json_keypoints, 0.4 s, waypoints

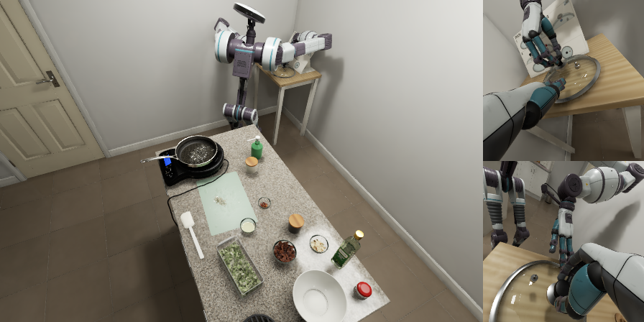R 678 -198 942, -1 -3 -100, -42 91 -2, 31, tips 20 30 153, 34 81 155, 9 82 154. L 528 -58 860, 3 -2 -100, -93 37 -4, 35, tips 72 -128 91, 37 -177 119, 6 -190 125. Base. Camera -1805 -560 2128, 65 21 -73, 32 -95 1
{"right": {"points": [679.4, -194.5, 1062.3, 688.7, -220.8, 942.8, 666.9, -174.4, 941.8], "thumb": [19.7, 29.6, 152.8], "index": [33.9, 80.9, 154.5], "middle": [8.7, 81.7, 153.6]}, "left": {"points": [524.2, -56.3, 980.0, 502.6, -48.0, 859.1, 553.6, -68.6, 861.1], "thumb": [72.2, -128.1, 91.4], "index": [37.5, -177.2, 119.4], "middle": [6.2, -189.9, 125.4]}, "base": [0.0, 0.0, 0.000]}

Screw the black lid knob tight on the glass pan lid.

{"right": {"points": [678.4, -197.8, 1061.2, 672.5, -214.8, 941.2, 682.6, -179.8, 941.3], "thumb": [25.5, 61.6, 142.8], "index": [31.3, 64.2, 149.5], "middle": [8.1, 67.4, 147.9]}, "left": {"points": [526.6, -58.2, 976.2, 502.7, -48.0, 856.1, 551.6, -68.1, 856.3], "index": [38.6, -172.3, 125.0], "middle": [6.0, -189.7, 125.4]}}
